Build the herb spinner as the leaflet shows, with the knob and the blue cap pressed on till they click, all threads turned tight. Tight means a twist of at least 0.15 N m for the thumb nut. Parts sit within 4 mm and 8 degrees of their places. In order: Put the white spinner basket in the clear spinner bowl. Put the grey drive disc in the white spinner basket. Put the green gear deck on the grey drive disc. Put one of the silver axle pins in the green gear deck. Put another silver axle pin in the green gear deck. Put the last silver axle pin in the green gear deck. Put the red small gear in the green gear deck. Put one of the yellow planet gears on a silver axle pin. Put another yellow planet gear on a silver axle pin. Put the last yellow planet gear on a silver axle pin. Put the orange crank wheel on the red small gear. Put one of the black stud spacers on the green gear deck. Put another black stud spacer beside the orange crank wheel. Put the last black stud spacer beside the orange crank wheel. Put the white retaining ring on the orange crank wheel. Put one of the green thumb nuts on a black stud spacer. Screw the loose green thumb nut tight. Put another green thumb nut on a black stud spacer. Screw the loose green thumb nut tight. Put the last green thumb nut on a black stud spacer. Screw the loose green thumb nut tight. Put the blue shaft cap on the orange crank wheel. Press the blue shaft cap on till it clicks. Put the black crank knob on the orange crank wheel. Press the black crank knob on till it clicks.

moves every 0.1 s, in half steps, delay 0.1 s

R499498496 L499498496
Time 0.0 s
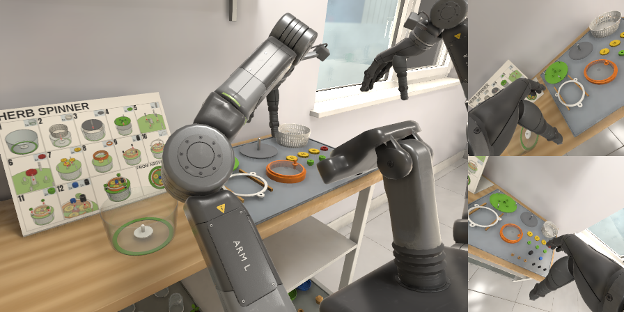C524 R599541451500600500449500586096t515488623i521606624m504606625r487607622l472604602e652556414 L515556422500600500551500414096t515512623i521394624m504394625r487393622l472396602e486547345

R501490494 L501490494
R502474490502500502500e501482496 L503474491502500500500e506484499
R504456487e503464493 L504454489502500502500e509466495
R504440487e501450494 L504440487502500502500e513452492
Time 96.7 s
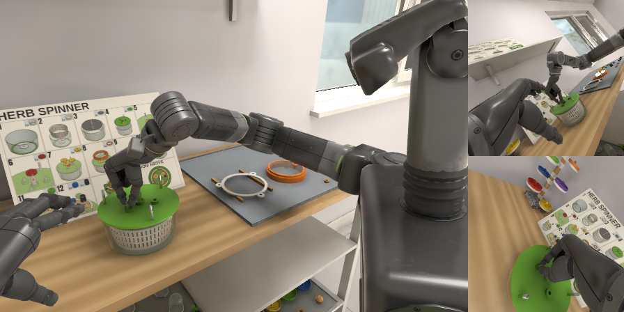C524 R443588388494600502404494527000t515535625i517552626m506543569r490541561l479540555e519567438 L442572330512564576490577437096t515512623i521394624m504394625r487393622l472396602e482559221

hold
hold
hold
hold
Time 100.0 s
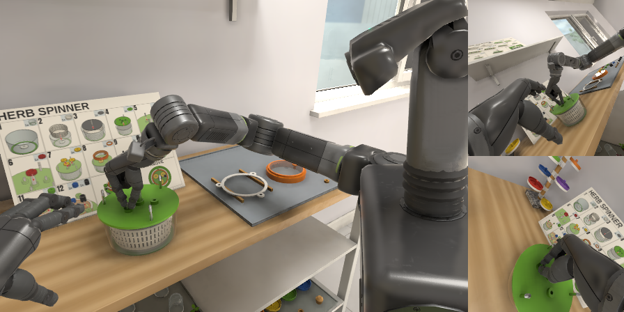C524 R443590388494600502404493527000t515535625i517551625m506545563r490543556l478542551e519568438 L442572330512564576490577437096t515512623i521394624m504394625r487393622l472396602e482559221

R502498502
hold
hold
hold
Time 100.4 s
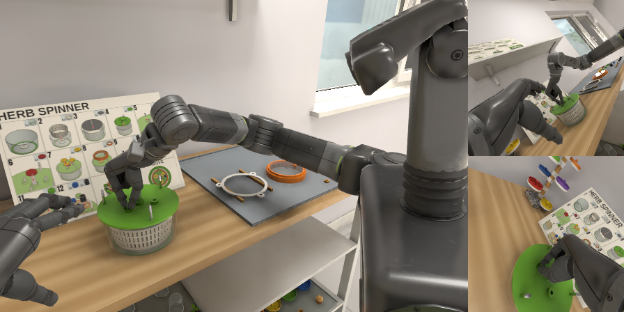C524 R443590388494600502404494527000t515536625i517551625m506545563r490543556l478542551e519568438 L442572330512564576490577437096t515512623i521394624m504394625r487393622l472396602e482559221

hold
hold
R502496500t501510497i501494498
Rt500504499i500498499
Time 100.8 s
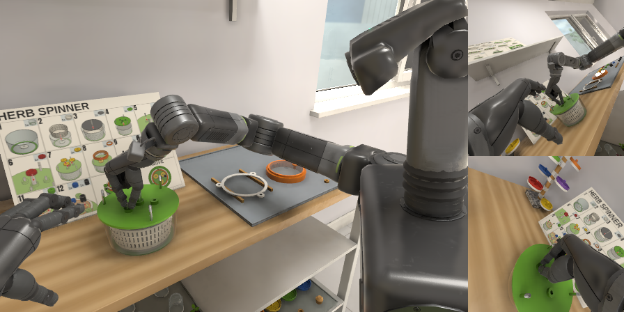C524 R443589388494600502404494527000t515536625i517551626m506545563r490543556l478542551e519568438 L442572330512564576490577437096t515512623i521394624m504394625r487393622l472396602e482559221

Rt500499500i500501500
Rt500499500
Rt501499500i500503501
R504496501t500499500i499504501
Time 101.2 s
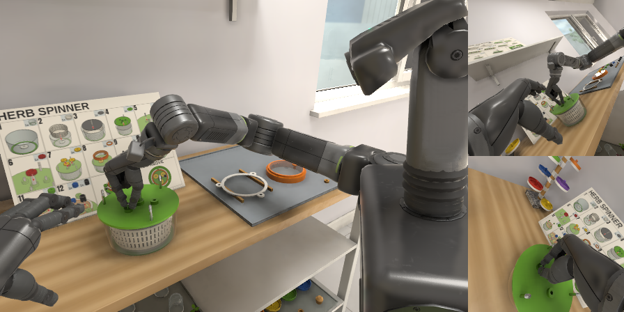C524 R443589388494600502404494527001t515532625i517551626m506545563r490543556l478542551e519568438 L442572330512564576490577437096t515512623i521394624m504394625r487393622l472396602e482559221

R502494502t501496500i499508501m500500501r500500501l500500501
R502490502t500491499i498514499m500499505r500499502l501498503
R502474502t500491499i499515499m500500506r500497504l501497504
R504456501t499495500r500497504l501498505
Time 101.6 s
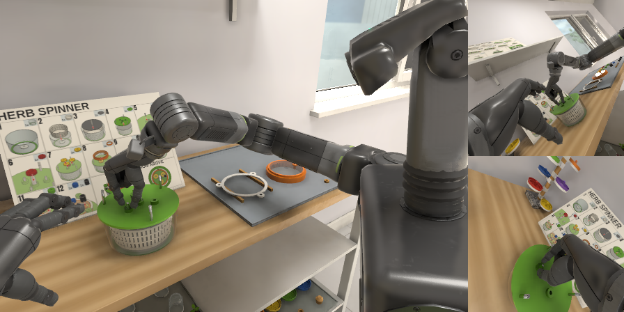C524 R443588388494600502404494527011t515527625i515560626m506544567r490542558l478540553e519567438 L442572330512564576490577437096t515512623i521394624m504394625r487393622l472396602e482559221

R507452503t500501500m500500502r500498504l500500503
R511462506m500500502r500500502l500500503
R520474513m500500502r500500502
R531482519m500500502r500500502l500500502
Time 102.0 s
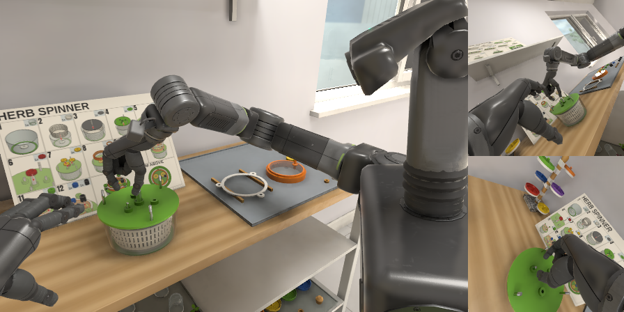C524 R444580388494600502404494527016t515526624i515568625m506545570r490540563l478539558e519564437 L442572330512564576490577437096t515512623i521394624m504394625r487393622l472396602e482559221

R558490535m500500502r500500502
R583494550r500500502
R601498561500500498500m500500502e579508567
R603498563l501500500
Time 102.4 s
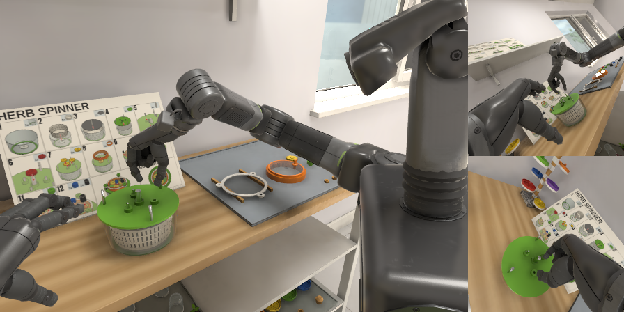C524 R459579397494600502404493526016t515526624i515569625m506545573r490540565l478539559e530564448 L442572330512564576490577437096t515512623i521394624m504394625r487393622l472396602e482559221

R605500565m500499501r500501501
R603504563500498498500m500499501
R603506563
R603508563499500496500
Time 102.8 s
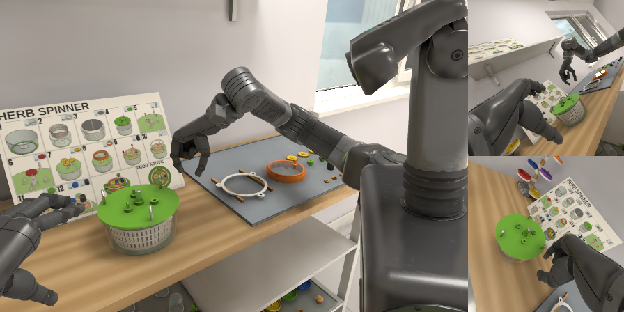C524 R477579408494600502404494526015t515526624i515569625m506544574r490540566l479539559e545566456 L442572330512564576490577437096t515512623i521394624m504394625r487393622l472396602e482559221

R603510563499500496500
R603512561
R603514561
R603516561500500498500
